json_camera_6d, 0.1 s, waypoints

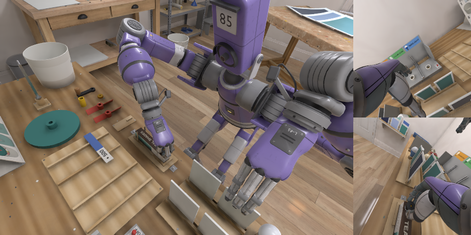R -45 116 683, -7 70 71, 51 64 -58, 20, tips 14 27 124, 24 61 125, 6 62 125, -10 43 55. L 140 116 370, -7 70 71, 69 -48 54, 96, tips 15 12 123, 21 -106 124, 4 -106 125, -13 -107 122. Base. Camera 632, 7 -71 -71
{"right": {"position": [-0.045, 0.116, 0.683], "rotation": [0.859, -0.321, 0.399, 0.507, 0.636, -0.581], "gripper": 0.020, "thumb": [0.014, 0.027, 0.124], "index": [0.024, 0.061, 0.125], "middle": [0.006, 0.062, 0.125], "ring": [-0.010, 0.043, 0.055]}, "left": {"position": [0.140, 0.116, 0.370], "rotation": [-0.720, -0.525, 0.455, 0.691, -0.478, 0.542], "gripper": 0.096, "thumb": [0.015, 0.012, 0.123], "index": [0.021, -0.106, 0.124], "middle": [0.004, -0.106, 0.125], "ring": [-0.013, -0.107, 0.122]}, "base": [0.000, 0.000, 0.000]}

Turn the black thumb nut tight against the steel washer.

{"right": {"position": [-0.045, 0.116, 0.683], "rotation": [0.836, -0.348, 0.424, 0.545, 0.622, -0.563], "gripper": 0.006, "thumb": [0.015, 0.033, 0.123], "index": [0.023, 0.058, 0.124], "middle": [0.006, 0.059, 0.124], "ring": [-0.010, 0.043, 0.055]}, "left": {"position": [0.141, 0.116, 0.370], "rotation": [-0.720, -0.525, 0.455, 0.691, -0.478, 0.542], "gripper": 0.096, "thumb": [0.015, 0.012, 0.123], "index": [0.021, -0.106, 0.124], "middle": [0.004, -0.106, 0.125], "ring": [-0.013, -0.107, 0.122]}, "base": [0.001, 0.000, 0.000]}
